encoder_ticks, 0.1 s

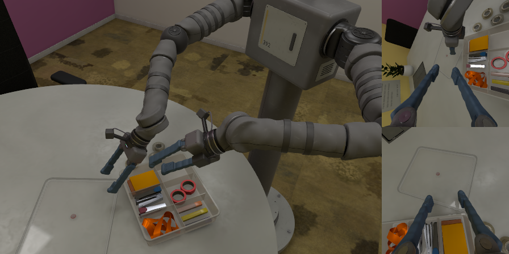R joints 79 1 -106 50 -145 67 60, 771 -23 91, 59 -11 -80, -18 -98 0, 68. L joints 84 50 -91 98 -110 38 -77, 684 143 258, 57 -55 -62, -62 21 -76, 35. Camera 1000 661 916, -47 -59 -65, -81 59 5
2951,2059,837,2619,401,2808,2730,68,2998,2620,1012,3158,795,2481,1176,35

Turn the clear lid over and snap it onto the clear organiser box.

2898,2015,836,2503,416,2738,2716,68,2998,2620,1012,3158,795,2481,1176,35
